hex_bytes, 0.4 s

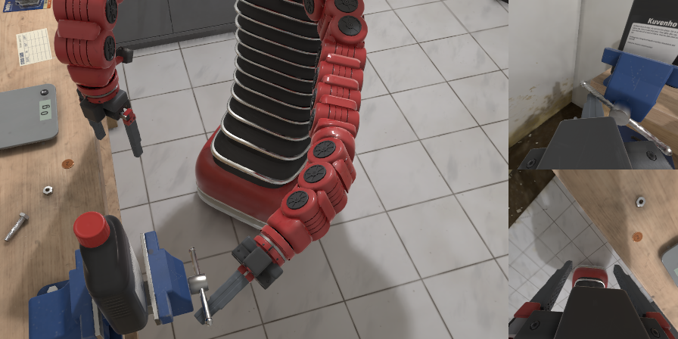R -265 740 622, 0 100 0, -88 0 48, 80. L -82 767 286, -72 21 -66, -70 -29 66, 0. Camera 1686, 0 80 60, 100 0 0

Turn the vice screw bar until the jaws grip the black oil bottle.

7FA8167F98008008070008A9B7662F8018017FEFE8
